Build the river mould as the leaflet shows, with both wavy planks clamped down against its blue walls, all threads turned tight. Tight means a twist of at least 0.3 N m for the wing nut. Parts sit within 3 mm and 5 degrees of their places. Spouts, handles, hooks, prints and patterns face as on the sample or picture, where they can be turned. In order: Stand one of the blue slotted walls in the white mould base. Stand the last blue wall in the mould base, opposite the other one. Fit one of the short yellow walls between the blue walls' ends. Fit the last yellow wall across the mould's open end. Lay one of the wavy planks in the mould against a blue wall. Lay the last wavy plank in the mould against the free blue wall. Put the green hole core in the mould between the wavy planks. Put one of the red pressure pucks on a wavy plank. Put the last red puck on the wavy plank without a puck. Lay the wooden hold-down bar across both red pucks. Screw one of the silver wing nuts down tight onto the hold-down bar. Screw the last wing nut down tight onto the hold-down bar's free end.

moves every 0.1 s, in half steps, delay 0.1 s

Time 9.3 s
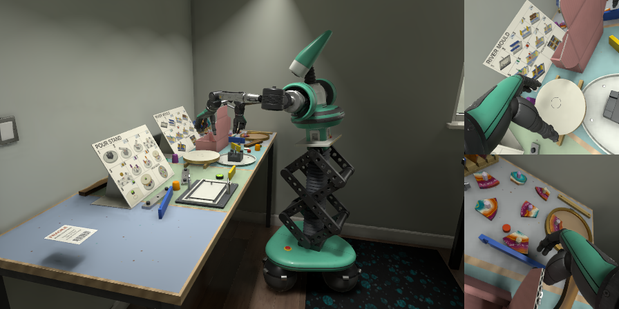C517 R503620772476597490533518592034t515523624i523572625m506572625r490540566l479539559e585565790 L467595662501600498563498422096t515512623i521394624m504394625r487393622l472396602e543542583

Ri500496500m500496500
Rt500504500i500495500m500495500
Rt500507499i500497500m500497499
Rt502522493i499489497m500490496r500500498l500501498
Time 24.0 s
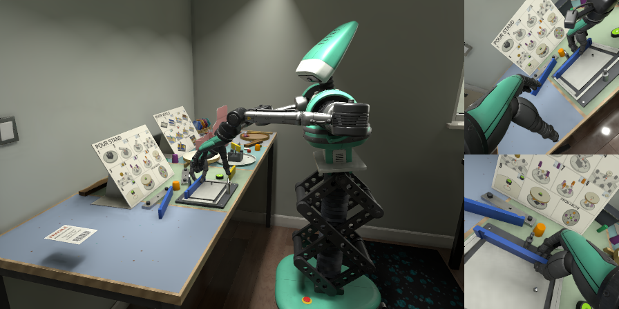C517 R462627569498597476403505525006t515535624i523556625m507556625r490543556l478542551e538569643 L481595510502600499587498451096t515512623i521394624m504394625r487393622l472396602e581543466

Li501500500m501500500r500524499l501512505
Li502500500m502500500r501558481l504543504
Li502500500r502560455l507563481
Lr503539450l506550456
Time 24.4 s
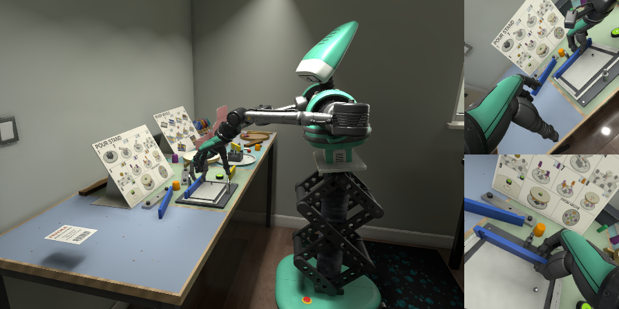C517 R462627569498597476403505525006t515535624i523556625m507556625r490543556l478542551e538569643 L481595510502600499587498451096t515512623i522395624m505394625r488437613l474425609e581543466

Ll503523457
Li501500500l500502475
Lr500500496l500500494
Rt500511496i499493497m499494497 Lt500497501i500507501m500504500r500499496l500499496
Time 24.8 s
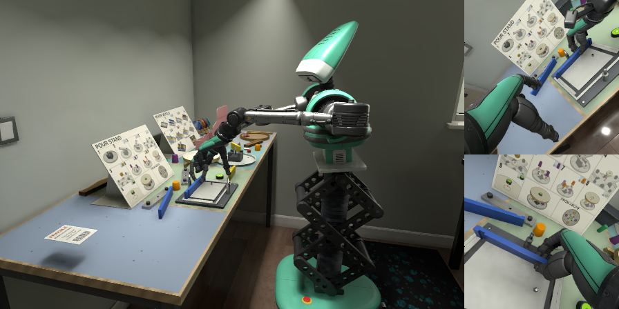C517 R462627569498597476403505525006t515535624i523556625m507556625r490543556l478542551e538569643 L481595510502600499587498451096t515512623i524395624m506394625r490461570l478462562e581543466

R503502497t500503499i500498499m500499499 Lt500491501i500512501m500509500
Rt500499500i500501500m500501500 L503502497t500489501i500514501m500512500
Rt500499500i500502500m500501500 Lt500488500i500512500m500512500
R502500499t500498500i500502500m500502500 Lt500489500i500511500m500512500
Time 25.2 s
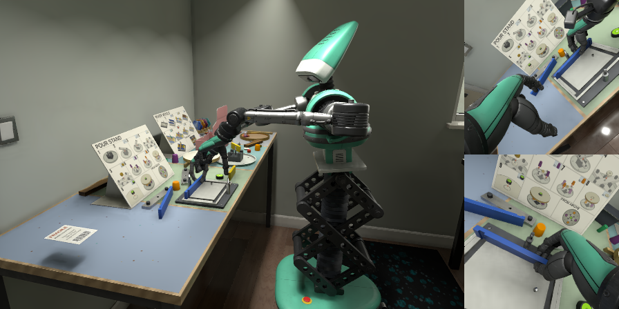C517 R462627569499597476403505525009t515533624i524557625m507558625r490543556l478542551e538569643 L481595510502600499587498451082t515502624i524408626m506404625r490460566l478461559e581543466

Rt500498500i500502500m500502500 Lt500488500i500511500m500512500
R502494499t500494500i500507500m500508500r500499502l500499501 L499502498500498500500t500487500i500504500m500512500
R502478499t500496500i500506500m500507500r500497503l500500503 L483508502500494500500t500495500i500505500m500505500
R503454503m500505500r500498506l500499503 L461516509500488500500t500496500m500504500
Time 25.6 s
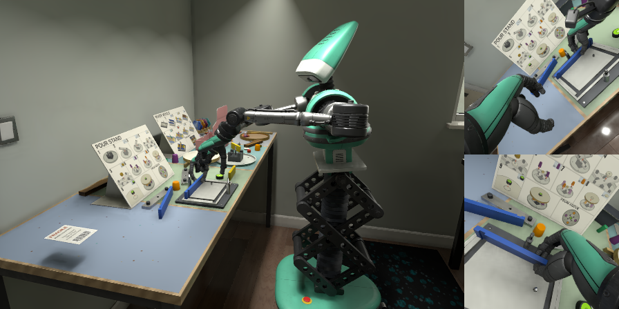C517 R462626569499597476403505525018t515529624i523562625m506563625r490542557l478541552e538569644 L480595510502600499588498452055t515488624i524419626m506419625r490460566l478461559e580543466

R506424516500498500500r500499504l501498506 L432526516500478500500t500499500i500501500
R512408536502494500500r500500503e492458556 L408532521500472502500t500487499i500506500m500507499r500500498l501500499
R519412566504490501500r500500502l500500503e500458584 L394534528500468502500t500498500i500501500m500501500r500500499l501500500
R527426591504486499500r500500502l500500502e509466605 L389534532500466502500
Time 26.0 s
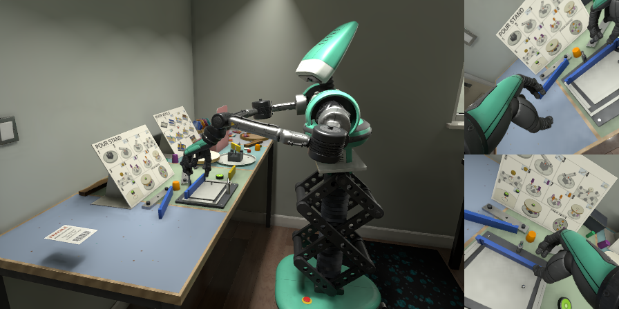C517 R463611575498597477403504523022t515528624i524565625m506566625r490540562l478539558e537563650 L464600514502600499594498467043t515481624i524423626m506424625r490460566l479461559e567561469

R531440609504484499500r500500502e523476617 L389536534500466502500r500500501l500500501
R535454616506482499500r500500502e533484617 L393546531498466501500
R535458616506482499500r500500502l501500501e543486611 L407558527497470503500
R537462616506484499500r500500502e550488605 L429570520497476503500
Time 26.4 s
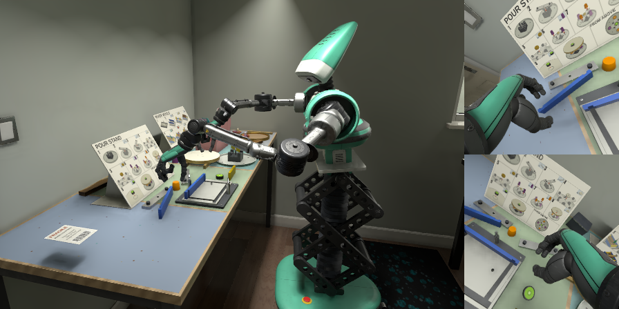C517 R469599597500598480401502512022t515528624i524565625m506566625r490540564l478539559e541557673 L442608521503600500600497491048t515485624i524422626m506422625r490460566l479461560e546576485

R535462616506484499500e560490599 L461564509
R535462618506484499500e564490590 L487550501
R537460618506482499500 L501526496
R537462616506482499500
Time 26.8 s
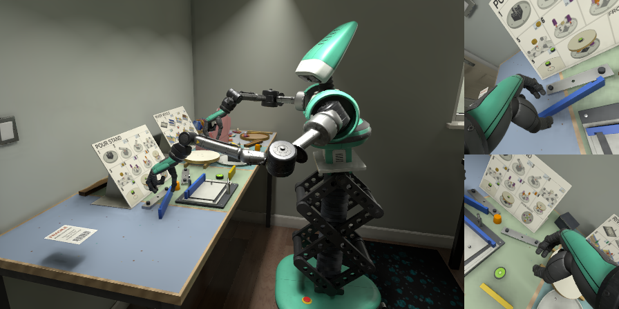C517 R476591622502599484400502501022t515528624i524565625m506566625r490540566l479539560e553554693 L434620523502600499600498498048t515485624i524422626m506422625r490460566l479461560e539580494

R535462616506484499500 L503500497
R535462618504484499500
R535462616504484501500e580494553
R535462616506484501500e576490543
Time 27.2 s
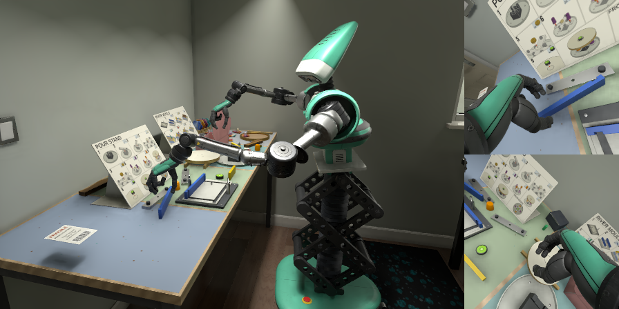C517 R483583647503599488401502489022t515528624i524565625m506566625r490540566l479539560e569553708 L434620523501600498600499498048t515485624i524422626m506422625r490460566l479461560e539581494

R536460614506484501500
R535462616506484501500
R535462616506484501500
R535462616506484501500
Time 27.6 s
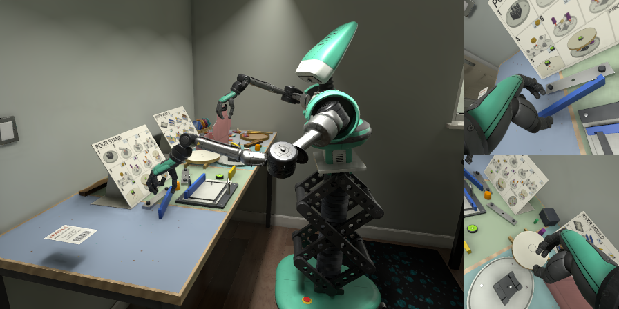C517 R490575671502600492403500478022t515528624i524565625m506566625r490540566l479539560e585551716 L434620523501600498600499498048t515485624i524422626m506422625r490460566l479461560e539581494

R536462614506484501500
R536462614506484501500
R536462614506484501500 L502502499500498500500
R534462611505484503500e514488503
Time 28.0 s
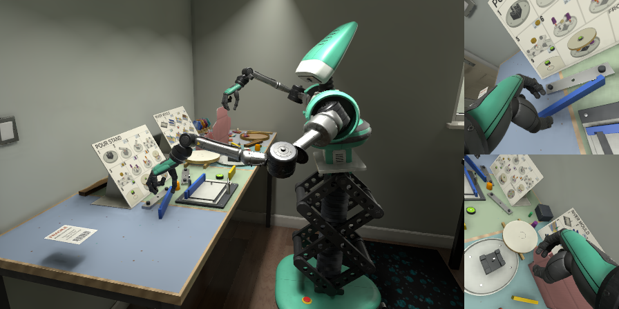C517 R497567696502600496406500467022t515528624i524565625m506566625r490540566l479539560e596551719 L434620523501600499600499498048t515485624i524422626m506422625r490460566l479461560e539581494

R533464609503484503500 L502502499
R531468598503486503500
R525476574504488501500
R517484547504492501500
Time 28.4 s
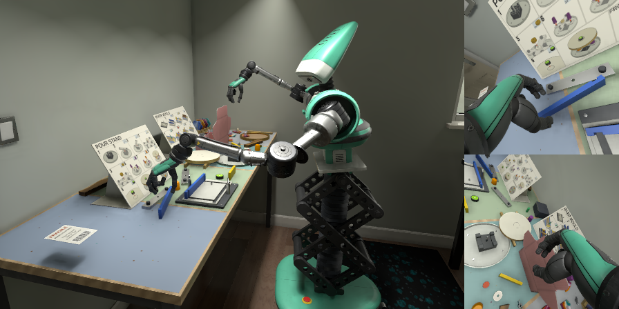C517 R504559718500600498410499457022t515528624i524565625m506566625r490540566l479539560e600549719 L434620523501600498600499499048t515485624i524422626m506422625r490460566l479461560e539581494

R508492518
R504498501
hold
hold
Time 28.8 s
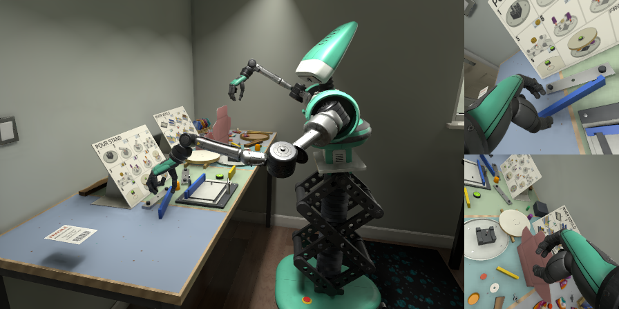C517 R505558723500600499411499455022t515528624i524565625m506566625r490540566l479539560e599548719 L434620523501600498600499499048t515485624i524422626m506422625r490460566l479461560e539581494

hold
hold
L501502496
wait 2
L502512500t500498500i500502500m500501500
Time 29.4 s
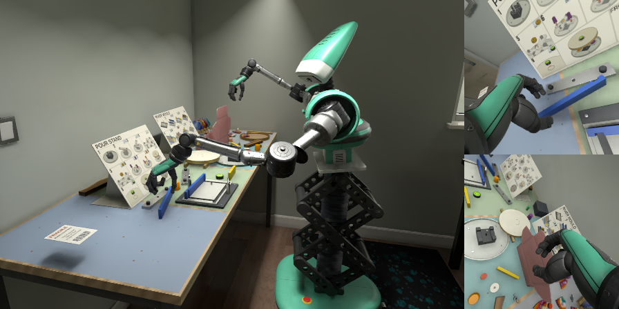C517 R505558723500600499411500455022t515528624i524565625m506566625r490540566l479539560e599548719 L434620523501600498600499499048t515485624i524422626m506422625r490460566l479461560e539581494

L503524505t500494500i500505500m500505500
L503538505i500505500
L502542500t500495500i500506500m500505500
L502540499500498498500t500496500i500506500m500505500
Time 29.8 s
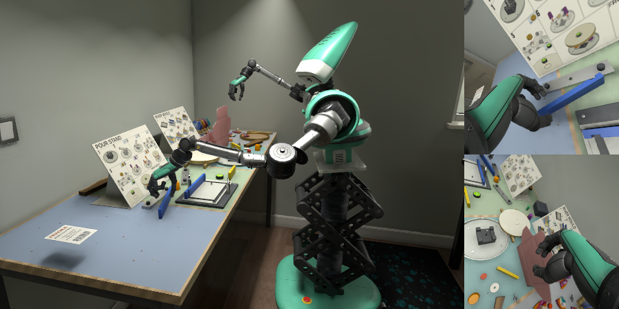C517 R505558723500600499411500455022t515528624i524565625m506566625r490540566l479539560e599548719 L434625524501600498600499499039t515480624i524427626m506426625r490460566l479461560e539582495

L502532499t500496500i500506500m500505500
L502520499t500496500i500506500m501505500
Lt500496500i500506500m501505500
Lt500496500i500506500m500505500
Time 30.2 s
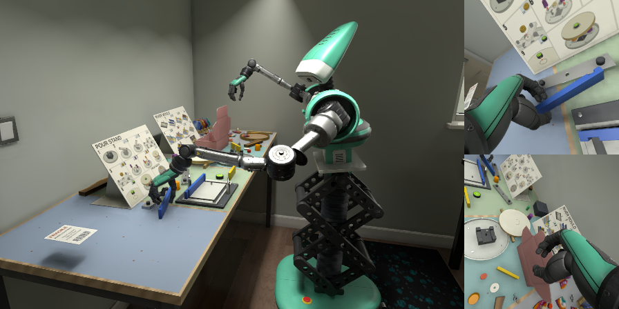C517 R505558723500600499411500455022t515528624i524565625m506566625r490540566l479539560e599548719 L434630524502600499600498500028t515475624i524434626m506432625r490460566l479461560e539584496

Lt500495500i500506500m500505500
Lt500495500i500506500m500505500
Lt499495500i500506500m500505500
Lt499495500i500507500m500505500
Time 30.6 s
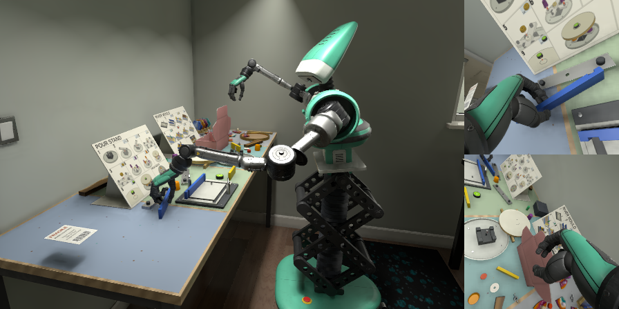C517 R505558723500600499411500455022t515528624i524565625m506566625r490540566l479539560e599548719 L434630524502600499600498500015t516470625i524441626m507438625r490460566l479461560e539584496

Lt500495500i500507500m500505500
Lt500499500i500502499m500505500
Lm500505500
Lt500500499m500506499
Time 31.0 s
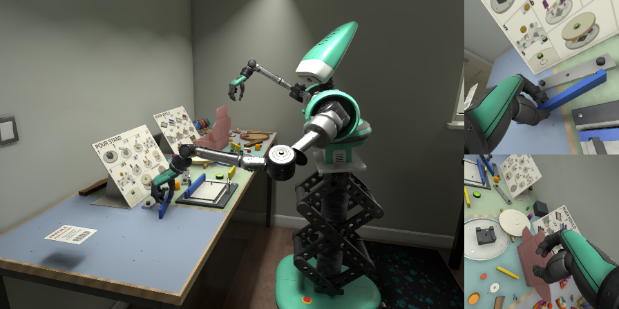C517 R505558723500600499411500455022t515528624i524565625m506566625r490540566l479539560e599548719 L434630524502600499600498500009t515469625i524445626m507444626r490460566l479461560e539584496

Lt501492498i499506499m500502499
L502500499t501484496i498509498m499504497r500500498l500500498
L502482499t502477493i497512496m499506496r500500497
L504460499i497512495m499508495l501500497
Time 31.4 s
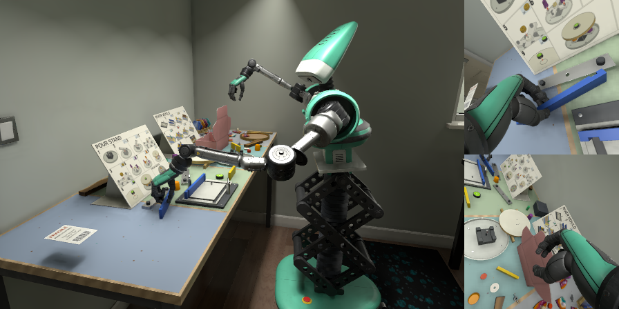C517 R505558723500600499411500455022t515528624i524565625m506566625r490540566l479539560e599548719 L434630524502600498600498500007t515467625i524446626m506445626r490460565l479461559e539584496

L510426500r500500497
L521404505502502500500i497512495r500500497l501499497e492468490
L547402518501508502500r500500497e506468475
L577420531500512500500
